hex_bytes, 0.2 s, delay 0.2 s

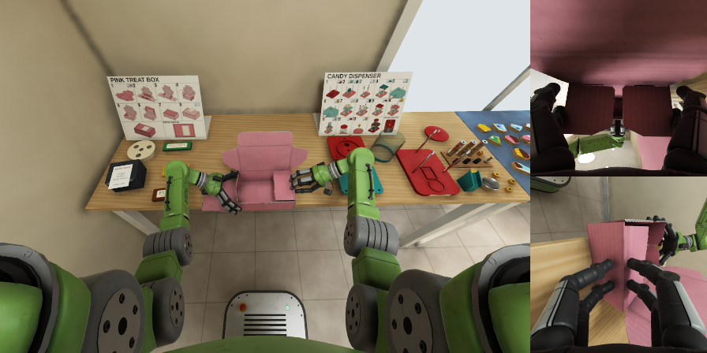R 124 685 434, -79 61 -2, -61 -79 -2, 18, tips 18 -14 146, 18 20 148, -18 19 148, -18 -14 147. L -108 729 429, 82 57 1, -1 0 100, 126, tips 19 86 139, 18 -86 139, -18 -86 139, -18 87 139. Base. Head 0 55. Camera 1606, 0 82 57, 100 0 0

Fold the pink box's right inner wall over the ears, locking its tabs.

8098237F69C57FD802FFF8008008008007EE7FC8007EE7FB800800800800800800800800800000800800800800800800800800800800800800800800800800800
